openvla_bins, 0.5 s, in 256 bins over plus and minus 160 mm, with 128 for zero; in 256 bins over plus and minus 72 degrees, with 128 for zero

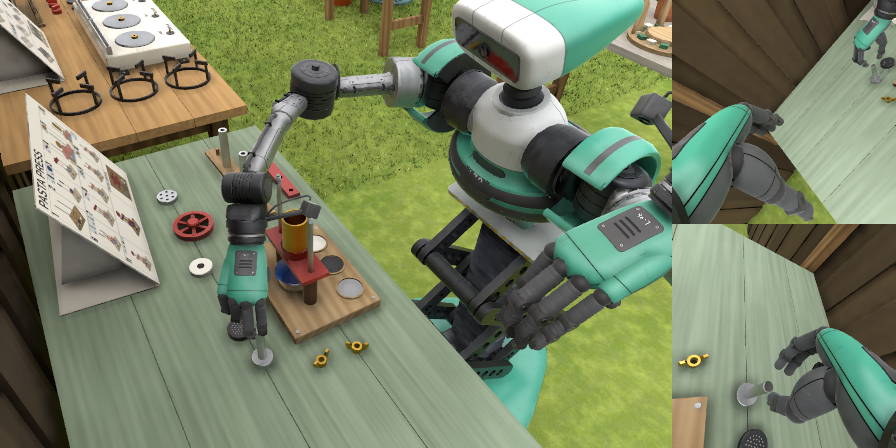R -130 158 876, -3 75 67, 2 67 -75, 29, tips 15 25 125, 24 69 125, 6 69 125, -10 40 66, -21 39 60. L 226 85 525, -3 74 67, 97 -13 19, 96, tips 15 12 123, 21 -106 124, 4 -106 125, -13 -107 122, -28 -104 102. Base. Camera 1592, 3 -74 -67

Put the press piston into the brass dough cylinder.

127 150 147 128 128 128 51 128 133 127 128 124 128 128 124 128 127 129 128 128 128 128 128 128 128 128 128 128 255 128 128 128 128 128 128 128 128 128 128 128 128 128 128 128 128 128 128
